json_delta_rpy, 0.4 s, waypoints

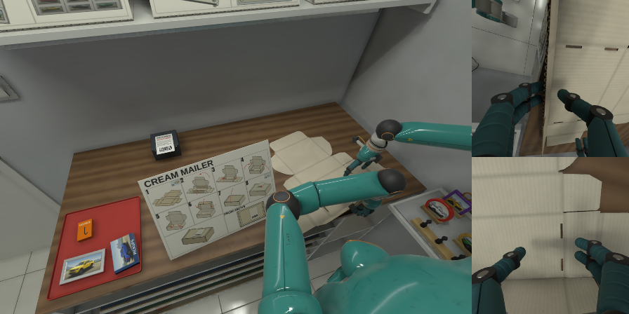R 477 -328 900, 8 1 -100, 23 -97 1, 77, tips 0 -48 146, 12 46 147, -12 46 146. L 340 -216 901, 20 -14 -97, 96 24 17, 22, tips 0 20 145, 12 -18 147, -12 -20 147. Base. Camera 105 315 1605, 62 -20 -76, -29 -96 1

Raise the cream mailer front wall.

{"right": {"position": {"x": -0.2, "y": 0.1, "z": -1.5}, "rotation": {"roll": 0.0, "pitch": 0.1, "yaw": 0.0}, "thumb": {"thumb_x": 0.0, "thumb_y": -0.2, "thumb_z": 0.0}, "index": {"index_x": 0.0, "index_y": 0.5, "index_z": 0.0}, "middle": {"middle_x": 0.0, "middle_y": -0.6, "middle_z": 0.0}}, "left": {"position": {"x": -0.2, "y": 0.1, "z": -1.2}, "rotation": {"roll": 0.0, "pitch": 0.1, "yaw": -0.1}, "grip": 0.05, "thumb": {"thumb_x": 0.0, "thumb_y": -7.8, "thumb_z": 0.0}, "index": {"index_x": 0.0, "index_y": 9.5, "index_z": -0.3}, "middle": {"middle_x": 0.0, "middle_y": 7.8, "middle_z": 0.0}}, "base": {"forward": 0.2, "left": 0.0, "turn_left": 0.0}}
